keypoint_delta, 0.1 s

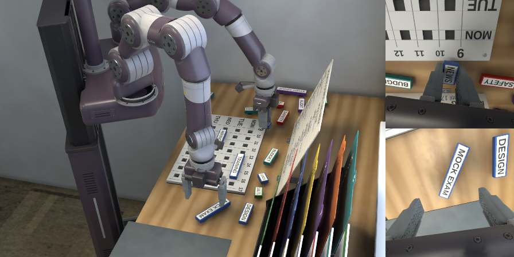R -45 1028 1071, -1 100 0, 93 1 -37, 94. L 170 1055 1457, 1 100 -1, 47 0 88, 24. Base. Camera 1106, -5 59 81, 100 8 0

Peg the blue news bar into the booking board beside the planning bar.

R500500500 L452497514493500475503500526 B500500500
